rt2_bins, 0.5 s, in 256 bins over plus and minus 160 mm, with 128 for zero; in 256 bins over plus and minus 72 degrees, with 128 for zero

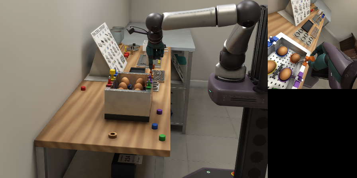R 433 118 188, -1 0 -100, -1 -100 0, 9, tips 15 30 124, 15 62 125, 7 45 63, -10 42 56, -22 41 51. Base. Camera 375 1628 593, 8 -94 -33, -99 -10 3

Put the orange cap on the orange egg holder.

0 129 129 128 128 128 128 255 128 124 129 127 131 129 127 127 132 128 127 131 128 127 131 128 128 128
